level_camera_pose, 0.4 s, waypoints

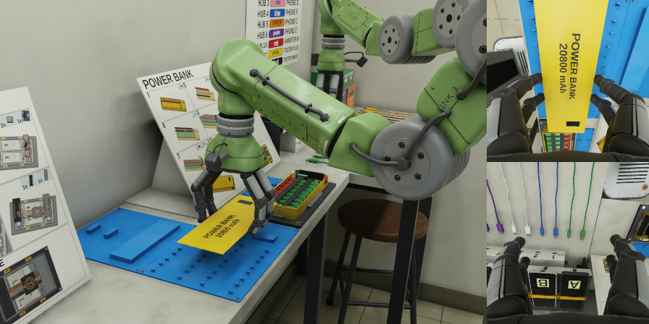R 233 276 1337, 0 100 0, -32 0 -95, 126, tips 18 -74 147, 18 74 147, -18 74 147, -18 -75 146. L -9 361 793, -1 100 0, -91 -1 41, 77, tips 18 47 147, 18 -46 147, -18 -46 147, -18 46 147. Base. Camera 420, 1 31 95, 100 -3 0
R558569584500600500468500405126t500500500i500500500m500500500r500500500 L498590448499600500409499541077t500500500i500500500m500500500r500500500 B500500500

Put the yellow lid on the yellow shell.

L516592484500600500409500541062t500498500i500506500m500506500r500492500
